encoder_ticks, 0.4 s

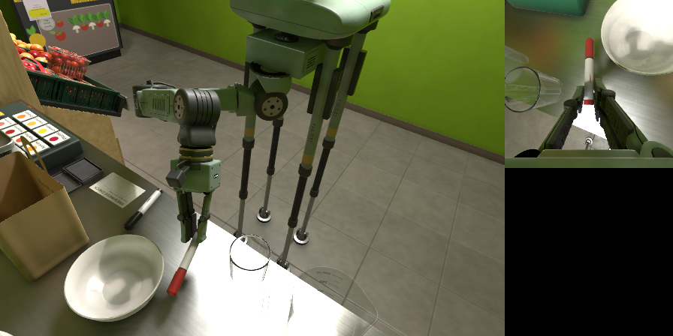R joints 41 92 -64 112 -95 89 55, 739 163 85, 39 29 -88, 30 -94 -18, 15. Torso joints 618. Camera 1001 444 580, -65 -40 -65, -57 82 7
2518,3095,1314,3319,971,3059,2673,15,618

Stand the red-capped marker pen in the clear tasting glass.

2478,3127,1357,3225,1074,3110,2822,0,618
